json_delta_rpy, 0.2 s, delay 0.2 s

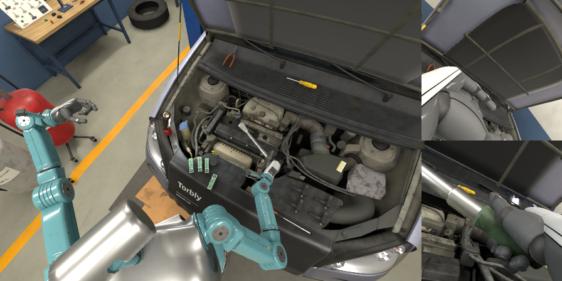R 254 -653 946, 47 -37 -80, 17 -85 50, 0, tips 66 99 72, 21 37 75, 5 34 65. L 532 37 1460, -73 -68 -1, -68 73 0, 25, tips 15 -19 124, 15 -74 125, 6 -43 74. Base. Camera -33 -241 2006, 46 -13 -88, -38 -92 -7

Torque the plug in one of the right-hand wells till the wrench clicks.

{"right": {"position": {"x": 0.2, "y": 3.1, "z": -3.0}, "rotation": {"roll": 0.3, "pitch": -0.9, "yaw": -0.6}}}
